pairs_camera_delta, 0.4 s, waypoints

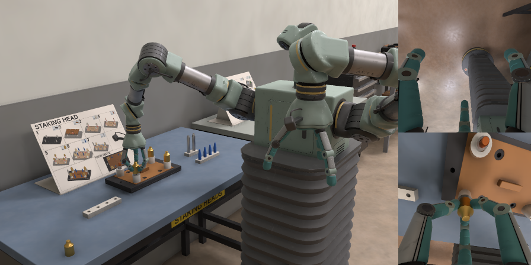R -253 140 1625, 1 95 30, 82 -18 54, 20, tips 0 -17 145, 17 10 145, -15 9 145. L 230 71 876, 2 95 30, -99 -2 14, 142, tips 0 82 147, 71 -41 147, -71 -41 147. Base. Camera 698, -2 -95 -30

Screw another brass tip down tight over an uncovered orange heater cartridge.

R: position x=-2 y=+1 z=+1 rotation rx=+0.9 ry=+44.8 rz=+14.1 grip=-15 thumb thumb_x=+1 thumb_y=+19 thumb_z=-10 index index_x=-28 index_y=-16 index_z=-20 middle middle_x=+26 middle_y=-12 middle_z=-17 | L: position x=+0 y=+0 z=+0 rotation rx=+0.0 ry=+0.0 rz=+0.1
